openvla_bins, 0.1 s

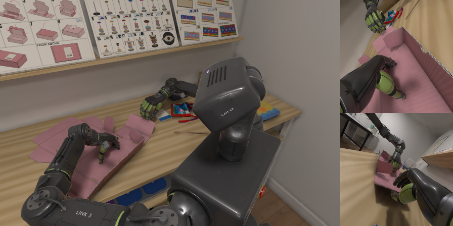R -107 23 1110, -37 91 18, -57 -7 -82, 17, tips 15 34 123, 21 66 125, 4 67 125, -12 70 122, -28 72 109. L -268 184 954, -3 81 59, -48 50 -72, 90, tips 10 6 124, 20 -98 126, 2 -100 124, -12 -100 122, -28 -100 105. Base. Camera 1466, 2 -82 -57

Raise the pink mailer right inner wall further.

125 133 128 128 128 128 77 128 128 128 128 128 128 128 128 128 128 128 128 128 128 128 128 128 128 128 128 128 198 128 128 128 128 128 128 128 128 128 128 128 128 128 128 128 128 128 128
